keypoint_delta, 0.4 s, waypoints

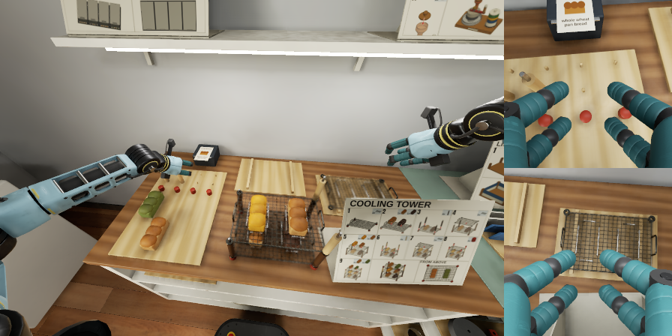R 433 325 383, 2 85 53, 100 -1 -3, 20, tips 18 -18 131, 19 18 131, -19 18 131, -19 -18 131. L -282 485 500, 13 77 63, 98 0 -20, 33, tips 19 24 131, 19 -25 131, -19 -24 131, -19 24 131. Base. Head 6 44. Camera 1514, 0 70 72, 100 0 0

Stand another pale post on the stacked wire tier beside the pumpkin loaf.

R500500500504500500495500501t500500500i500500500m500500500r500500500 L431525552489501506478501497t500501500i500500500m500500500r500500500 B500500500 E500500
